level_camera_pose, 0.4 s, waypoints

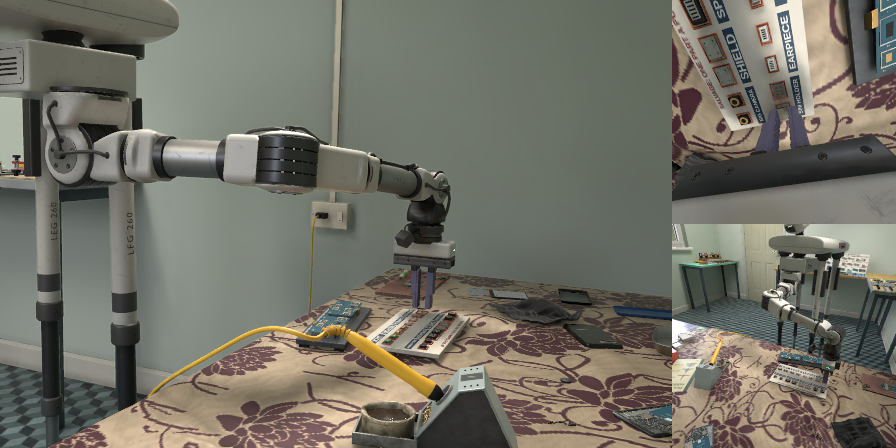R 179 294 1224, 1 100 0, -93 1 38, 14. Base. Camera 332, 0 12 99, 100 -4 0
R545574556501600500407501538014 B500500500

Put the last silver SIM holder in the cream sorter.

R545576556501600500407501538027
